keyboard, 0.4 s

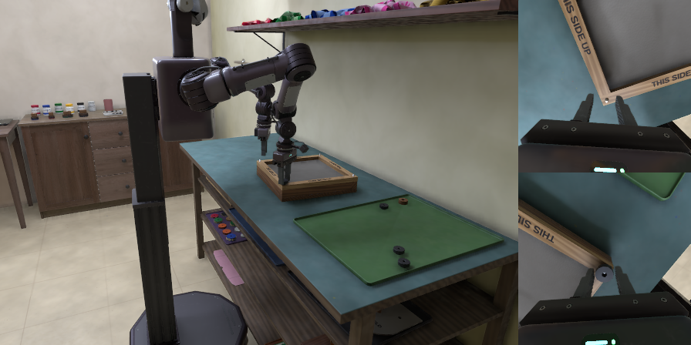R 101 516 1358, 0 100 0, -56 0 -83, 38. L 24 490 1663, 0 100 0, -13 0 -99, 40. Base. Camera 608, 0 34 94, 100 0 0

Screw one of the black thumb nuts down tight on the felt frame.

R> r1 q19 x8
